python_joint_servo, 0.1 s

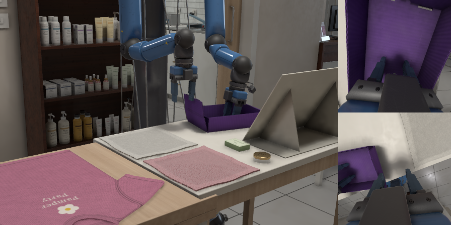R joints -10 -5 114 0 -108 19, 391 -163 902, 1 0 -100, -16 -99 0, 60. L joints -19 4 84 11 -86 -80, 427 49 797, -3 -19 -98, -99 16 0, 49. Torso joints 759. Base. Camera 1690 -1089 1272, -80 53 -26, 55 84 2
right.servo_j([-0.169, -0.095, 1.990, -0.003, -1.891, 0.330])
right.gripper.move(0.060)
left.servo_j([-0.338, 0.062, 1.474, 0.187, -1.504, -1.397])
left.gripper.move(0.049)
torso.move(0.759)
base.move(0.000, 0.000, 0.000)

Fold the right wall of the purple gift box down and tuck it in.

right.servo_j([-0.223, -0.069, 1.971, 0.000, -1.899, 0.383])
left.servo_j([-0.336, 0.064, 1.454, 0.189, -1.488, -1.403])
left.gripper.move(0.050)
